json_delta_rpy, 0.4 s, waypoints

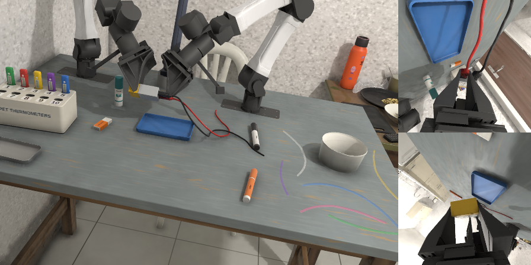R 324 -19 108, 43 67 -61, -75 -11 -65, 50. L 299 77 103, 60 -52 -61, 76 11 65, 17. Camera 1227 308 550, -86 -13 -50, -21 97 12

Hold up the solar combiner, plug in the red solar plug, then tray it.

{"right": {"position": {"x": -0.1, "y": -0.2, "z": -0.3}, "grip": 0.53}, "left": {"position": {"x": 0.1, "y": 0.0, "z": -0.3}, "rotation": {"roll": 0.0, "pitch": 0.1, "yaw": 0.0}, "grip": 0.42}}
